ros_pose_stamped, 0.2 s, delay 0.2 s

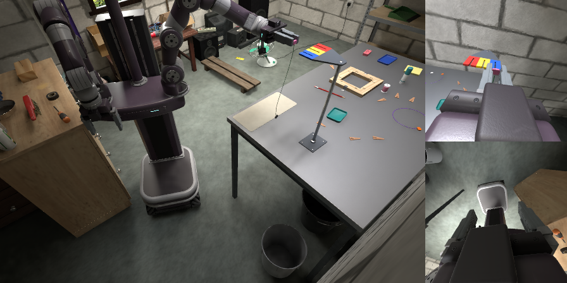R 336 -94 211, 0 0 -100, 0 -100 0, 94. L 276 647 424, 90 44 0, 44 -90 0, 18. Base. Camera 1077 239 838, -67 7 -74, 17 98 -7
right_pose: {position: {x: 0.3362, y: -0.0942, z: 0.2109}, orientation: {x: 1.000, y: 0.000, z: -0.001, w: 0.001}}
right_gripper: {position: 0.0940}
left_pose: {position: {x: 0.2756, y: 0.6467, z: 0.4236}, orientation: {x: -0.688, y: -0.159, z: -0.690, w: 0.161}}
left_gripper: {position: 0.0184}
base: {forward: 0.0000, left: 0.0000, turn_left: 0.000}

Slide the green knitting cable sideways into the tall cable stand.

left_pose: {position: {x: 0.2892, y: 0.6519, z: 0.4225}, orientation: {x: -0.689, y: -0.161, z: -0.689, w: 0.159}}
left_gripper: {position: 0.0097}
